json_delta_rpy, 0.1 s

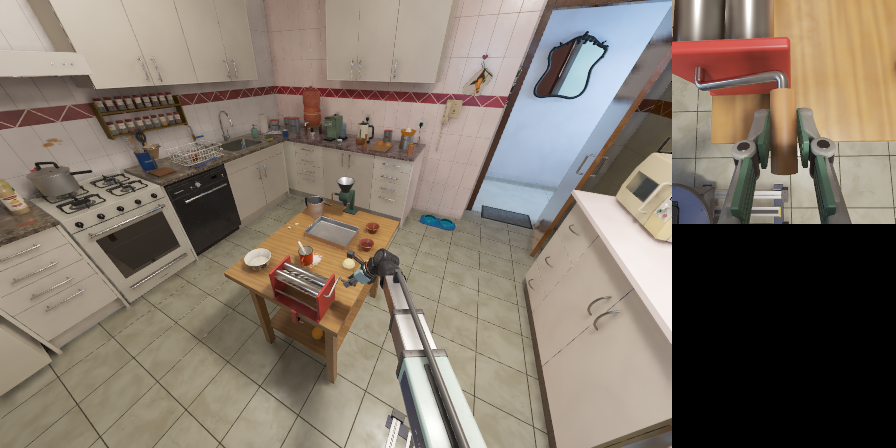R 615 470 167, -2 61 -80, 100 1 -2, 22. Base. Camera 31 212 913, 72 39 -58, 48 -88 0

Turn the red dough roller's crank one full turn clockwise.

{"arm": {"position": {"x": -3.4, "y": 0.5, "z": -17.7}, "grip": 0.00}}
